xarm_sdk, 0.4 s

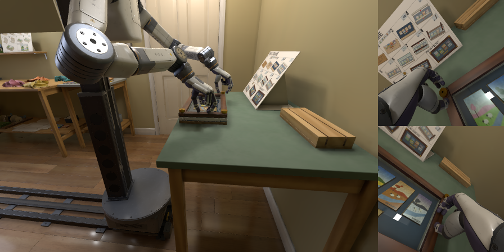R 394 -220 859, 0 1 -100, 98 -22 0, 24, tips 13 28 123, 23 67 124, 6 68 124, -10 40 65, -21 39 58. L 553 93 864, 0 0 -100, -97 24 0, 34, tips 15 -22 124, 24 -71 125, 6 -71 125, -10 -40 66, -21 -39 60. Base. Camera 303 -887 1078, 4 92 -40, 100 -6 -3
right.set_servo_cartesian([394.2, -219.9, 859.0, -179.9, -0.5, 77.2])
right.set_gripper_position(217)
right.move_thumb(13.5, 28.2, 123.0)
right.move_index(23.2, 66.9, 124.2)
right.move_middle(5.9, 68.4, 124.2)
right.move_ring(-9.5, 40.1, 64.7)
right.move_little(-21.3, 39.3, 58.2)
left.set_servo_cartesian([553.1, 93.5, 864.0, 179.7, 0.1, -104.0])
left.set_gripper_position(301)
left.move_thumb(15.5, -22.1, 124.2)
left.move_index(23.6, -71.1, 125.4)
left.move_middle(6.3, -71.2, 125.3)
left.move_ring(-9.9, -40.5, 65.9)
left.move_little(-21.4, -38.9, 59.8)
base.move(0.0, 0.0, 0.0)

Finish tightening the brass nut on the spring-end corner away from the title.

right.set_servo_cartesian([393.7, -221.6, 846.9, -179.7, -0.1, 77.1])
right.set_gripper_position(270)
right.move_thumb(15.5, 25.0, 123.7)
right.move_index(24.0, 69.7, 124.9)
right.move_middle(6.0, 69.4, 124.8)
right.move_ring(-9.5, 40.1, 64.9)
right.move_little(-20.9, 39.3, 58.0)
left.set_servo_cartesian([555.2, 92.8, 860.6, 180.1, 0.4, -82.4])
left.set_gripper_position(302)
left.move_thumb(15.4, -22.2, 124.2)
left.move_index(23.3, -71.4, 125.2)
left.move_middle(6.3, -71.6, 125.1)
left.move_little(-21.2, -39.0, 59.9)
base.move(0.1, 0.0, 0.0)
